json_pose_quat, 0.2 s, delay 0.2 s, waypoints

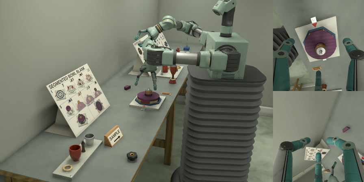R 524 -349 340, 81 11 -57, -57 40 -72, 52, tips 0 -34 146, 29 17 146, -30 17 146. L 446 -77 138, 0 0 -100, 100 0 0, 142, tips 0 80 147, 69 -40 147, -68 -39 147. Base. Camera 426 1655 778, 5 -93 -37, -100 -6 1
{"right": {"position": [0.524, -0.349, 0.340], "rotation": [0.411, -0.504, 0.730, -0.208], "gripper": 0.052, "thumb": [0.000, -0.034, 0.146], "index": [0.029, 0.017, 0.146], "middle": [-0.030, 0.017, 0.146]}, "left": {"position": [0.446, -0.077, 0.138], "rotation": [0.002, -0.706, -0.708, 0.002], "gripper": 0.142, "thumb": [0.000, 0.080, 0.147], "index": [0.069, -0.040, 0.147], "middle": [-0.068, -0.039, 0.147]}, "base": [0.000, 0.000, 0.000]}

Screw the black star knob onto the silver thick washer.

{"right": {"position": [0.525, -0.349, 0.341], "rotation": [0.410, -0.505, 0.731, -0.209], "index": [0.030, 0.018, 0.146], "middle": [-0.030, 0.018, 0.146]}, "left": {"position": [0.448, -0.060, 0.137], "rotation": [0.003, -0.706, -0.708, -0.002], "gripper": 0.135, "thumb": [0.000, 0.072, 0.147], "index": [0.064, -0.037, 0.147], "middle": [-0.064, -0.037, 0.147]}, "base": [0.000, 0.000, -0.001]}
